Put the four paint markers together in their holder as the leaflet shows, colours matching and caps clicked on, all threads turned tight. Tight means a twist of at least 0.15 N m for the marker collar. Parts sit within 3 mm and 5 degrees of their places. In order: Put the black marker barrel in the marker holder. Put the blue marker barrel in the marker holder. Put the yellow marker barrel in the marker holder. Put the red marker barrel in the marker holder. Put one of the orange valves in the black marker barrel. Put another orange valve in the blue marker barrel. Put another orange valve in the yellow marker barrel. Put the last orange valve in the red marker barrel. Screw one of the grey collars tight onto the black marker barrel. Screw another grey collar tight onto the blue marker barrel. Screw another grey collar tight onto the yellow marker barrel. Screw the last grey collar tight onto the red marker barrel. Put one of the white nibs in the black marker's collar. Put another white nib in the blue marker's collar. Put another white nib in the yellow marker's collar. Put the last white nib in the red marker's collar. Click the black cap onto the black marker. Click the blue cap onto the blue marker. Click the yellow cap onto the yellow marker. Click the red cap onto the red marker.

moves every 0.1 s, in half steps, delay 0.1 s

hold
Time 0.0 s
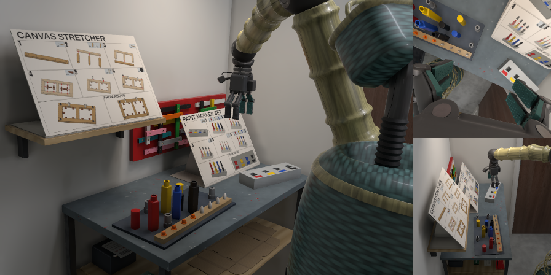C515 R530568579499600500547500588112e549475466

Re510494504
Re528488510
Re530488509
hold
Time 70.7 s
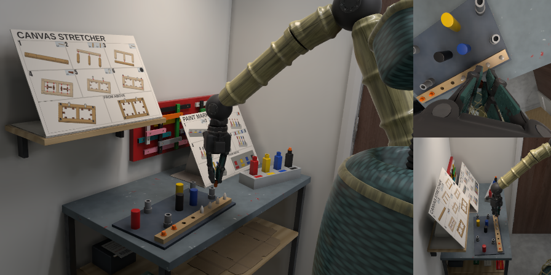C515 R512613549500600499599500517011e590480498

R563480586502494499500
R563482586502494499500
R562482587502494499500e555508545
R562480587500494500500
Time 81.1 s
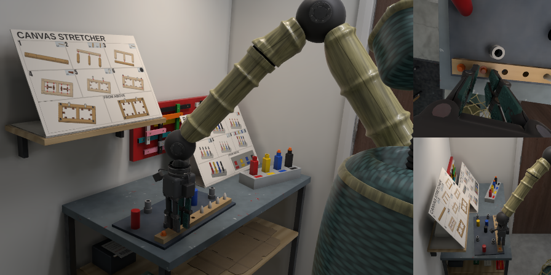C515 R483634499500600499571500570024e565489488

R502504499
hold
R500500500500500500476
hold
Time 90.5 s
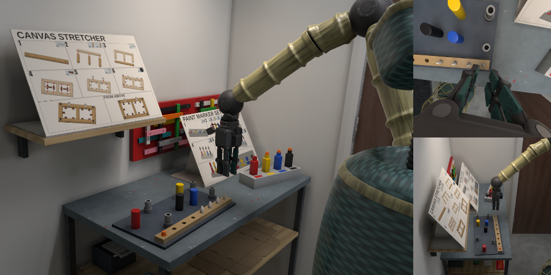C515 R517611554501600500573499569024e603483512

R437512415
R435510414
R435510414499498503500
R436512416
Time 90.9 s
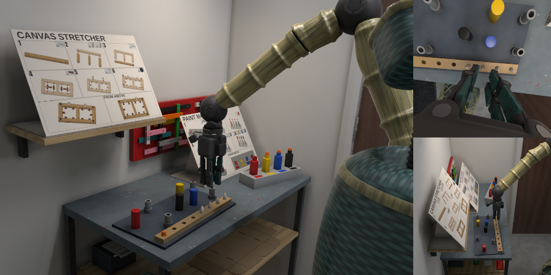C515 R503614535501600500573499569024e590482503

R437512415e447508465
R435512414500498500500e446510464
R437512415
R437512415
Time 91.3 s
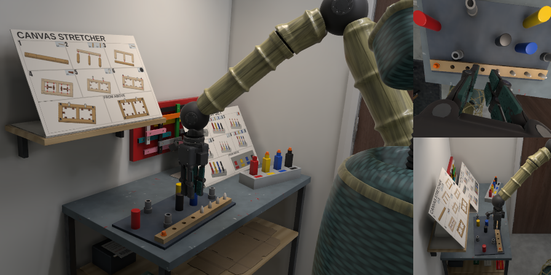C515 R490617519500600500572499570024e581484496

R436514416
R440520423
R449526432
R465534452498498501500
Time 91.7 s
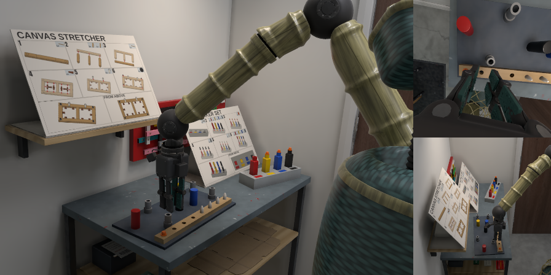C515 R475621499501600500572499570024e565488484

R480538472
R494532490
R499522498
R500510500501500502500
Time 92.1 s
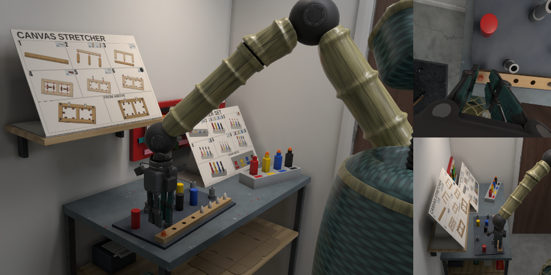C515 R471628494501600500571500570024e560491483

hold
hold
hold
hold
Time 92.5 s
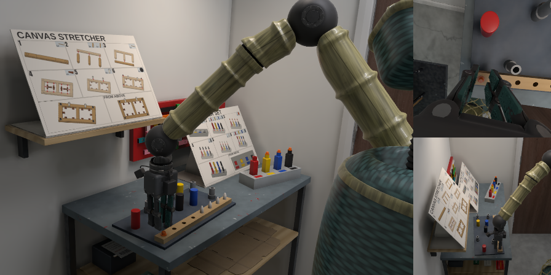C515 R471629494500600500571500570024e560491483

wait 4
R501502502
hold
hold
hold
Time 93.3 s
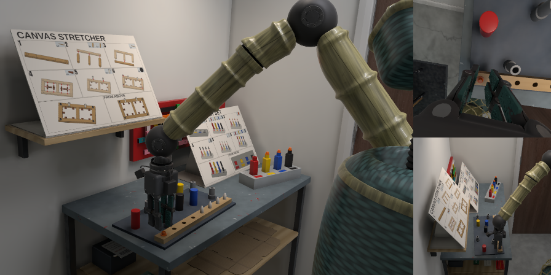C515 R471629494500600500571500570024e559491483

R502512499
R503526501
R501528502e487512512
R500520500
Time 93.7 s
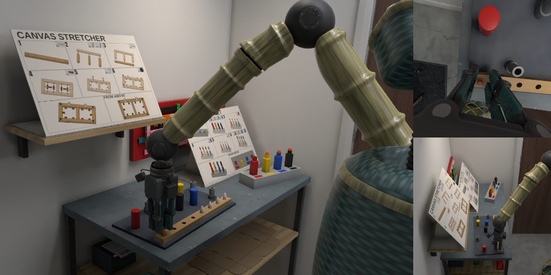C515 R471633495500600500571500570024e558493485

R502510499
hold
hold
R500500500500500500476
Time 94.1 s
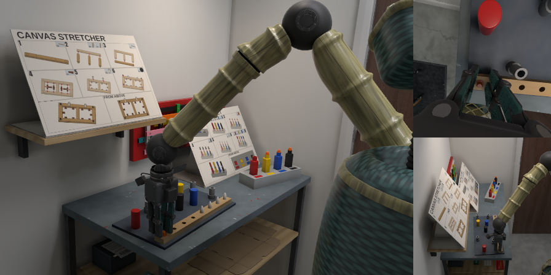C515 R471635494500600500571500570024e557493485

hold
hold
hold
hold
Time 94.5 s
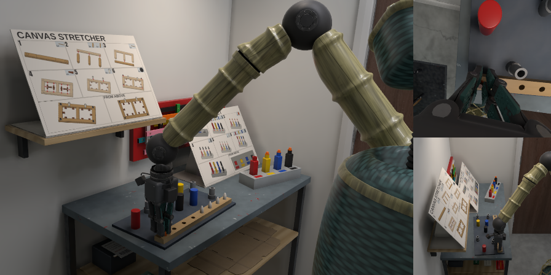C515 R471634494500600500571500570011e557493485

hold
R500486500
R501468502
R505448507
R511440517
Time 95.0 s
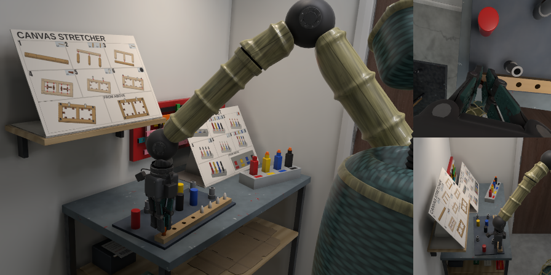C515 R472628495500600500571500570011e561490484

R526442541
R542450567
R553460587500502500500
R557472593
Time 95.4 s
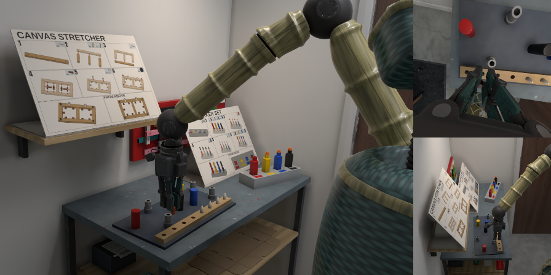C515 R480617508499600500571500570011e573485490

R557478593499502498500e559492554
R557478591e559494554
R559480592e556494546
R557480593e555496540
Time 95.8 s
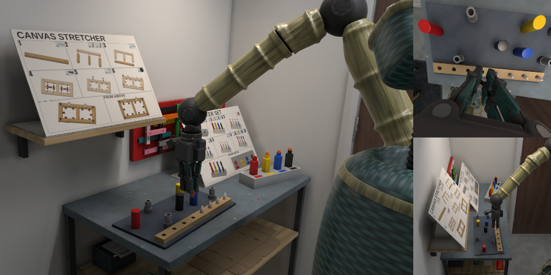C515 R493613528500600499572501569011e586483502

R557480593502502499500e555498540
R557480593
R557478593
R557480591
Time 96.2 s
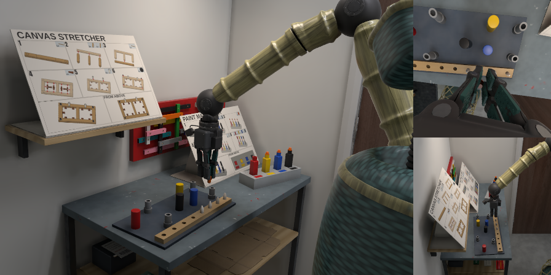C515 R505609546500600500573501569011e595483509

R557480591
R557480593500502500500e552510537
R557478593e553512539
R557480593502502499500e549512536
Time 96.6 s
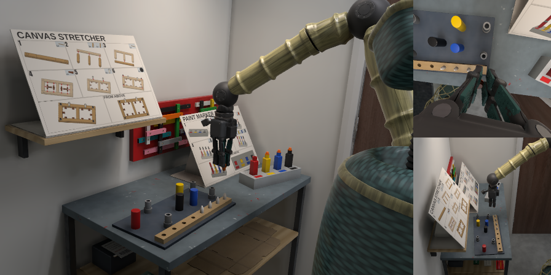C515 R517604566499600499573501568011e607485517

R557480593
R557480591
R557480591
R557480593500502500500
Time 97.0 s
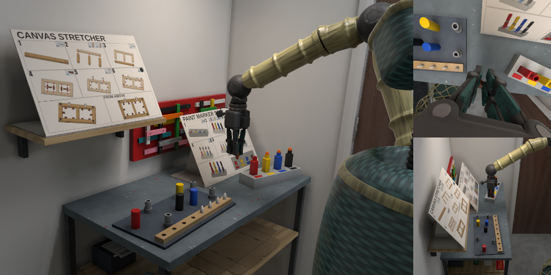C515 R532599589500600500574501568011e620489526

R557480593e538522534
R557482591501502497500e533524534
R551488583
R544498571
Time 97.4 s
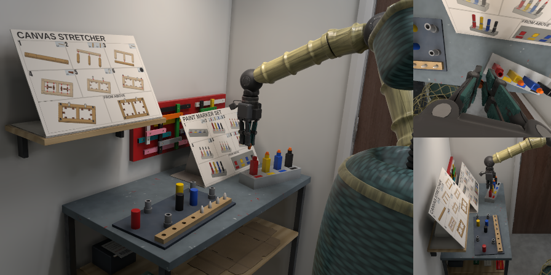C515 R545596609500600499574501567011e627494534

R531514550
R518528529
R507528512
R501520502
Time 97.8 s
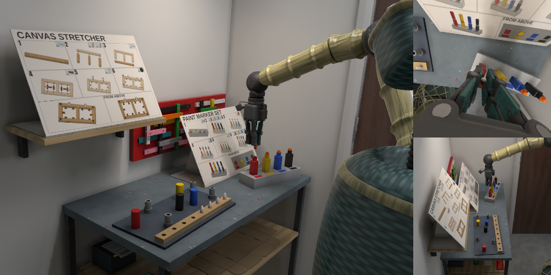C515 R550600617500600500574500567011e628498538

R499510498
hold
hold
hold
hold
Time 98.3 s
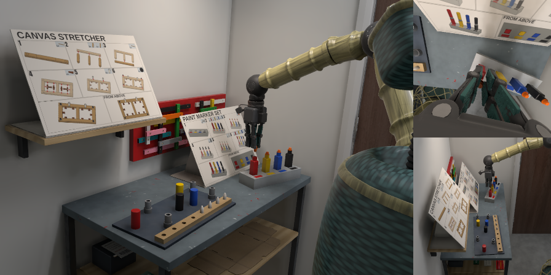C515 R550602616500600500574500567011e628498538

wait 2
R501506497
R501514497
R499522498
R499526498
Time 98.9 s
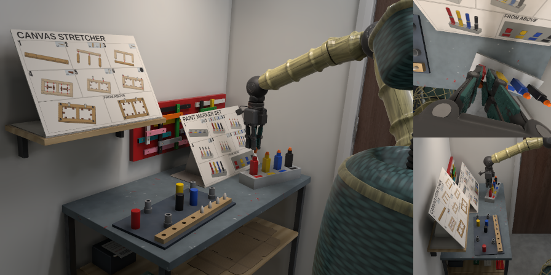C515 R550604616500600500575500567011e628498538

R499522498
R500512500
R500504500
hold
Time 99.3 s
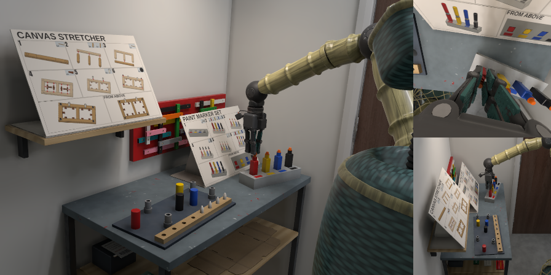C515 R550608616500600500575500567011e627500540

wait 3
R499498498
hold
hold
R499498498
hold
hold
R499504498
R499510498e507506506
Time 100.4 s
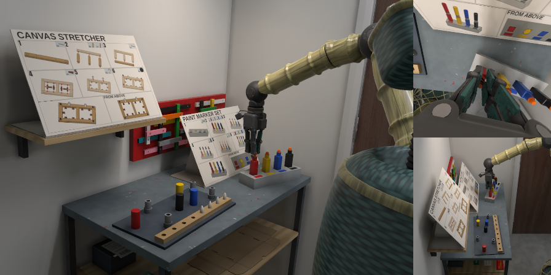C515 R550608616500600500575500567011e627499539

R500510500e507506506
R503506501500502500513
hold
R499500498500500500500
